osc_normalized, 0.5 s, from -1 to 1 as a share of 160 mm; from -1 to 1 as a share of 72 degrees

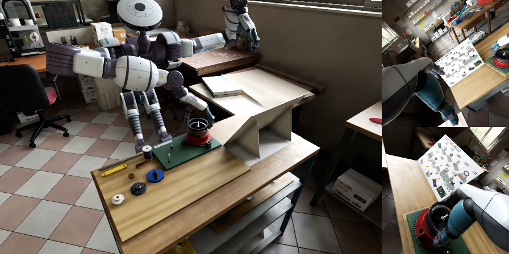R 660 71 135, 2 1 -100, 72 70 2, 106, tips 21 -5 154, 30 122 155, 6 121 154. L 477 483 423, 0 0 -100, -100 0 0, 119, tips 21 14 152, 30 -130 154, 6 -130 154. Base. Camera 1467 -424 746, -72 41 -56, 49 87 0

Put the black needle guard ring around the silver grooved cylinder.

[-0.004, -0.003, -0.073, 0.000, 0.000, 0.000, -0.53, 0.000, 0.000, 0.000, 0.000, 0.000, 0.000, 0.000, 0.000, 0.000, 0.000, 0.000, 0.000, 0.000, 0.000, 0.000, -1.00, 0.000, 0.000, 0.000, 0.000, 0.000, 0.000, 0.000, 0.000, 0.000, 0.000, 0.000, 0.000]
